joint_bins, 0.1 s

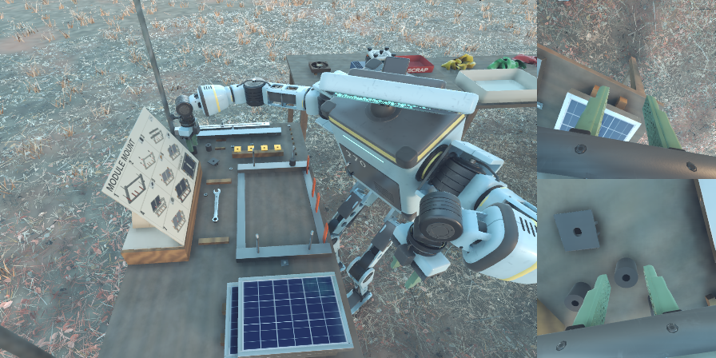R joints 106 66 -81 50 88 -85 27, 511 -662 841, 0 0 -100, -69 -72 0, 42. L joints 144 75 -93 130 -71 102 -139, 364 331 1023, 1 0 -100, 26 97 0, 42. Torso joints 379. Base. Camera 810 437 1643, -40 -61 -69, -83 55 0

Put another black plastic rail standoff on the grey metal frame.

126 126 128 125 128 130 127 97 128 128 128 128 128 128 128 98 128 128 128 128
